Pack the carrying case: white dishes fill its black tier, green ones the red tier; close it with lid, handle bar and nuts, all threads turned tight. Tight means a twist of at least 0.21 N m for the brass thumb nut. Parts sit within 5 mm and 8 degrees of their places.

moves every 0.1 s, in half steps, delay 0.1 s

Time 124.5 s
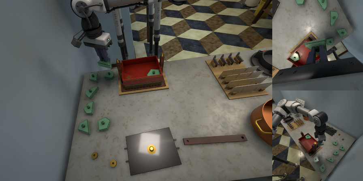C555 R456595362500600499411500545014e540540388

R596502581502596498500e593526572
R582512595500592498500
R552546584500580498500
R525580561502566498500
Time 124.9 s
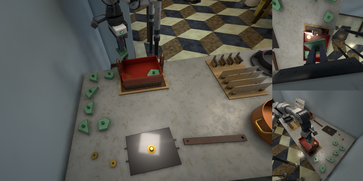C555 R474596379499600499460501592014e559546402

R504592534502544500500
R492582517502524500500
R491564507500510500500
R490548501
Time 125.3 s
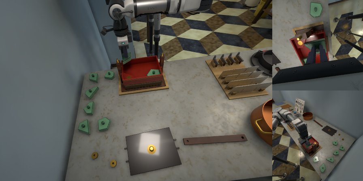C555 R475612386500600500487500599014e564558404

R494526501
R498508500
hold
hold
hold
